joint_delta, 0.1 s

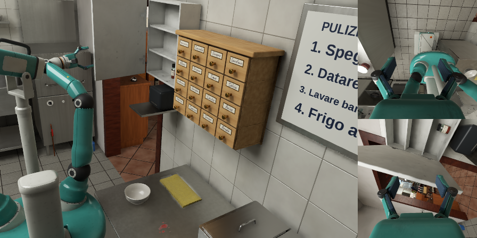R joints -33 10 71 -121 106 -39, 403 -378 1570, 15 -98 12, -27 -16 -95, 85. L joints -24 16 56 -20 115 17, 414 197 1323, 0 0 -100, 0 -100 0, 96. Torso joints 575. Camera -1155 73 1943, 75 -52 -41, -54 -84 8

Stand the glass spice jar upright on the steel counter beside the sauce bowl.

R492428561541501414500 L499499502499499501500
